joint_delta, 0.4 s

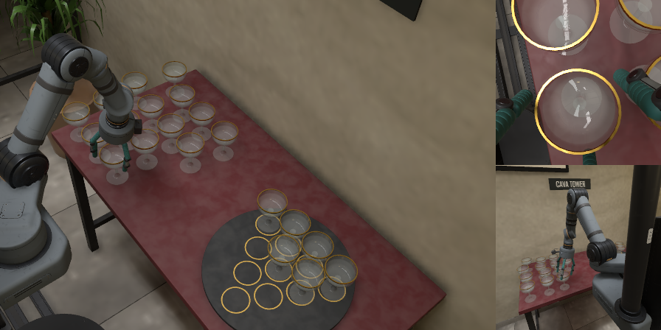R joints -54 48 31 126 28 30 26, 451 235 110, 0 25 -97, 87 47 13, 103. Torso joints 712. Base. Camera -74 -862 1416, 48 46 -75, 76 -65 8

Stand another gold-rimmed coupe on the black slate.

R499502500501503498497475 B500500500
